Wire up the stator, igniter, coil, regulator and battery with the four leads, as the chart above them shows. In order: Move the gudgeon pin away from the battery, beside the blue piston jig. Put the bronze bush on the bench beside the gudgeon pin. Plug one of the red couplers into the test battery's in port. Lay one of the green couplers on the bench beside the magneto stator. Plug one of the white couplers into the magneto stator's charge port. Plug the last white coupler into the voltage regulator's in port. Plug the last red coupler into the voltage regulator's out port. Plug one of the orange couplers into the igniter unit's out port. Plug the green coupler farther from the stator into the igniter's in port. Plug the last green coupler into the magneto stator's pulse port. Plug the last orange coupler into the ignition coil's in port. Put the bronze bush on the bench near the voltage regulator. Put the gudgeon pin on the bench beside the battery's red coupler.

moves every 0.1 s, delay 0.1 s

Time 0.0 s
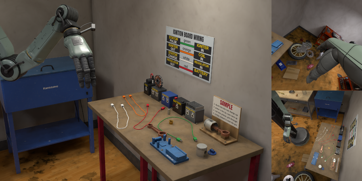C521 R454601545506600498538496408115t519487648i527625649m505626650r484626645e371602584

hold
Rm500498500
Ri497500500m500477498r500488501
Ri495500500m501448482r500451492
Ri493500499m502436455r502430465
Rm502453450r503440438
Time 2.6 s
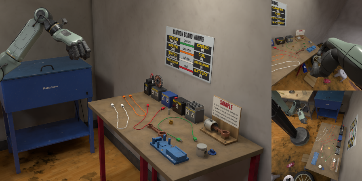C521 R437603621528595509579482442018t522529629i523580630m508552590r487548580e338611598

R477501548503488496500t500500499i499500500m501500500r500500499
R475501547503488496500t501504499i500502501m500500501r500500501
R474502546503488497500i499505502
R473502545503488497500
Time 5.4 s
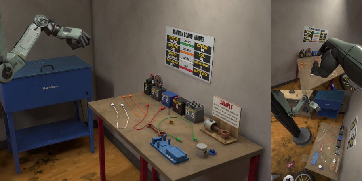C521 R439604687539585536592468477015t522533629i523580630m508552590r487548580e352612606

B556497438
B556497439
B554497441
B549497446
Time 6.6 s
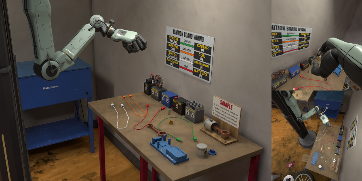C521 R506604663548585521579468447015t522533629i523580630m508552590r487548580e397612615

R500500500500499500500
hold
R501501500
hold
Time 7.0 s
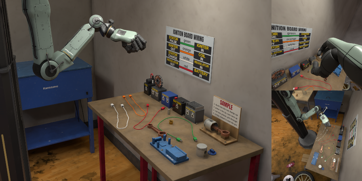C521 R506604663548585522579468448015t522533629i523580630m508552590r487548580e396612615

hold
hold
hold
R501501500 B500500500
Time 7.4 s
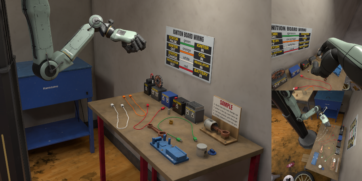C521 R506604663548585522579468448015t522533629i523580630m508552590r487548580e396612615

R500504500e500504500
R499509500e500510500
R500514500e500515500
R500519500e500518500
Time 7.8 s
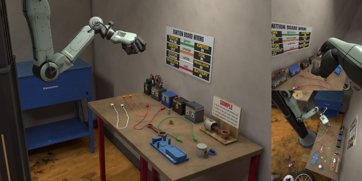C521 R506608663548585522579468448015t522533629i523580630m508552590r487548580e396616615

R500523500e499520499
R500525500e498521498
R500524500e499521499
R500521500e500521500
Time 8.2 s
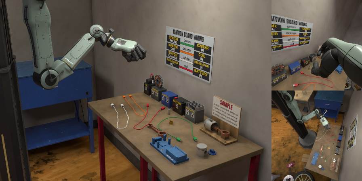C521 R506619663548585522579468448015t522533629i523580630m508552590r487548580e396625614

R500520500e500520500
R500520500e500520500
R500519500e500520500
R500519500e500520500
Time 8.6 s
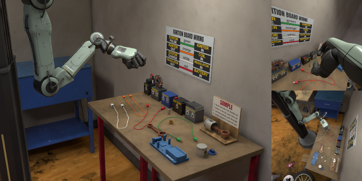C521 R506628663548585522579468448015t522533629i523580630m508552590r487548580e396634614

R500519500e500520500
R500521500e500520500
R500519500e500520500
R500519499e500520500
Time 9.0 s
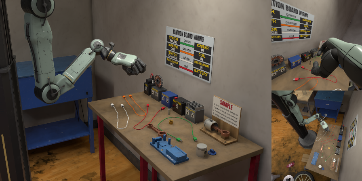C521 R506637663548585522579468448015t522533629i523580630m508552590r487548580e396643614

R500520500e500520500
R500519500e500520500
R500518500e501520501
R500519500e500521500
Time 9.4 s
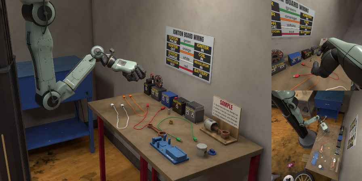C521 R506645663548585522579468448015t522533629i523580630m508552590r487548580e396652614

R500521500e500520500
R500520500e500520500
R500520500e500520500
R500519500e501520500
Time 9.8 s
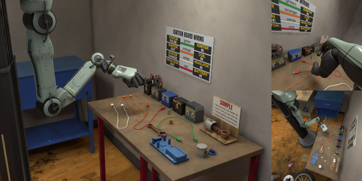C521 R506654663548585522579468448015t522533629i523580630m508552590r487548580e396661614

R500515500e502520502
R500510500e503516502
R500505500e502508501
hold
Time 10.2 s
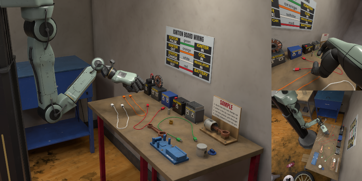C521 R506659663548585522579468448015t522533629i523580630m508552590r487548580e396668615

hold
hold
hold
R508503497502503501500t500499500i500501500
R517506493504507502500
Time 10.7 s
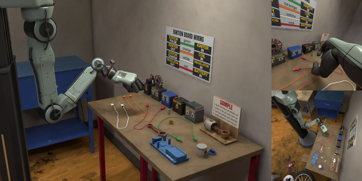C521 R508660662548585522578470445015t522532629i523580630m508552590r487548580e397667616

R529511488506510503500
R537514485508513504500
R540515483509514504500
R541515484508514503500
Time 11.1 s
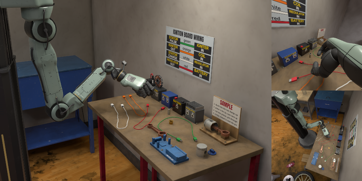C521 R522665656548585523569481430016t522532629i523581630m508552590r487548580e407666622

R541516485508514502500
R540517487509515501500
R535518492509515501500
R528519497509514500500
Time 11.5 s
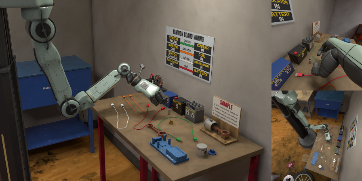C521 R541674651551583524550495413016t522532629i523581630m508552590r487548580e420664626

R519517502507512500500
R511514504505509500500
R504507503
R501502501
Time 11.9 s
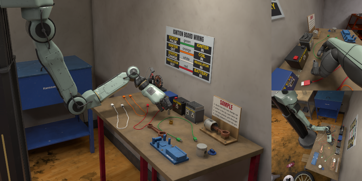C521 R545679652554581524540500409016t522532629i523581630m508552590r487548580e425662629

hold
hold
R503509502500501500500t500501500i500499500
R506517504t500502500i500498500
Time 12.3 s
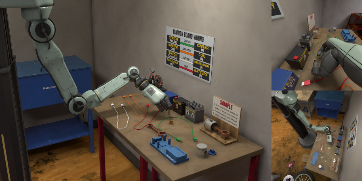C521 R546680652554581523540500408016t522532629i523581630m508552590r487548580e426662629

R506518504m500500499r500500499
R504514502t500504499i500496499m500500497r500500497
R502508501t500502500i500497500m500501500r499500500
R500504500t499500500i500499500m500500501r500500501
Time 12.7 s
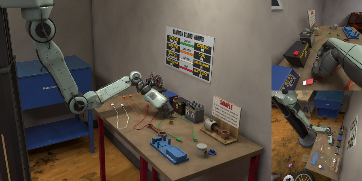C521 R548686653554581523540500408011t523535628i523577630m508553588r487548578e426661629

Rt500502499i500497499m500500499r500500499
Rt500501500i500499500m500500501r500500501
Ri500498500m500499500r500501500
Ri500500501m500500502r500500501
Rt500503501i500496501
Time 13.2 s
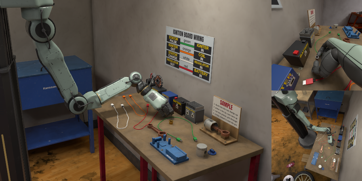C521 R548687653554581523540500408009t522536628i524576630m508552589r486549579e426661629

Rt500504500i501495500
Rt500504500i501495500
Rt500503500i501495500
Ri500495500
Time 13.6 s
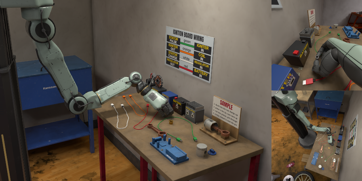C521 R548687653554581523540500408002t522540629i525570631m508552590r487548579e426661629

Rt500499499i500498499m500500499
Rt500502498i500496497m500500496r500500497
Rt501505496i501495496r500500496
Rt501506497m500500496
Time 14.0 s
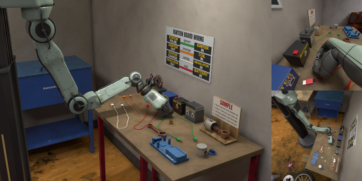C521 R548687653554581523540500408002t522539628i524569630m508553587r487548577e426661629

Rt501508497i501493497m500500496r500500497
Rm500500496r500500497
Rm500500496r500500497
Rm500500496r500501497
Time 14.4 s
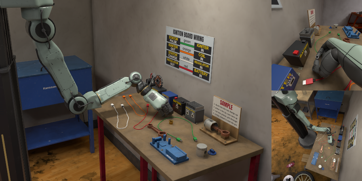C521 R548687653554581523540500408001t523540628i524569630m508553582r487548573e426661629

R500498500m500500496r500501497
R500491500
R499483497m500501497r500501497
R492479485
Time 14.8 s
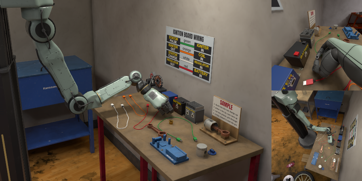C521 R547683652554581523540500408002t522540628i524569630m508553578r487550570e426661629

R485479471
R480485460r500502499
R478493456
R478498456
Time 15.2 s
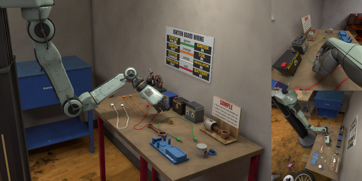C521 R539676637554581524540500408002t522540628i524569630m508554576r486552568e418664622

R478499456
R478500456
R478500455
R478501455
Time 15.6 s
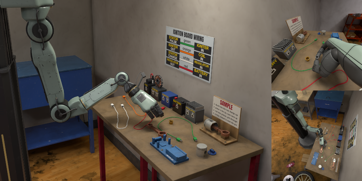C521 R529676617554581524540500408002t522540628i524569630m508554576r486552568e405667616

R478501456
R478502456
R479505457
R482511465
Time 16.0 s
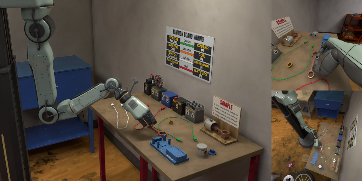C521 R519677598554581524540501408002t522540628i524569630m508554576r486552568e394667614

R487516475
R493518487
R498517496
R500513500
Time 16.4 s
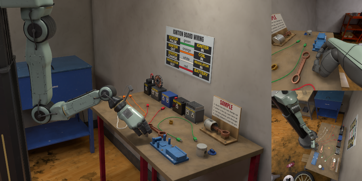C521 R515685591554581524540500408000t523546626i525563628m508554576r486552568e388667615

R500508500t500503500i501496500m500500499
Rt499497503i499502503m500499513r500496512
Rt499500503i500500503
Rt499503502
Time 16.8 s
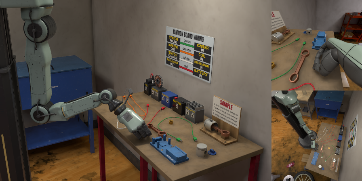C521 R515687591554581523540500408000t523545628i525563630m508552586r487548577e387667615

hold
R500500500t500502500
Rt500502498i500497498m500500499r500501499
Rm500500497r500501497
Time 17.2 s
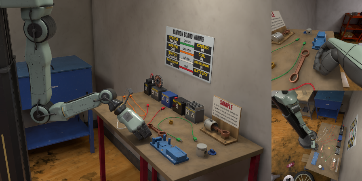C521 R515687591554581523540500408000t522547628i525563631m508553589r486549579e387667615

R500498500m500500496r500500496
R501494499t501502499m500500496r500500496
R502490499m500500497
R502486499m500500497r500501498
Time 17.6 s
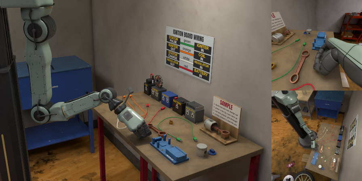C521 R516684591554581523540500408000t522547628i525562630m508553584r486549575e389667615

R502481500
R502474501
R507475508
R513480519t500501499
